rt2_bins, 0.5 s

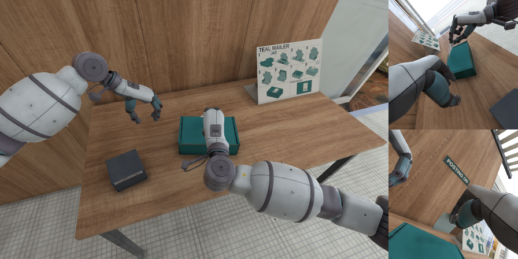R 682 -38 986, 85 -1 -52, 52 -2 85, 0, tips 21 53 152, 25 68 154, 9 56 79. L 680 210 974, 1 0 -100, -36 93 0, 44, tips 22 -25 154, 30 -92 155, 6 -86 155. Base. Head 2 48. Camera 191 3 1450, 67 3 -74, 4 -100 0

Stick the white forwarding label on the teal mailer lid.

0 128 120 102 128 129 124 254 128 128 128 128 128 128 128 128 128 159 64 123 126 137 97 204 128 122 127 128 134 127 128 131 128 128 128 128 128 128
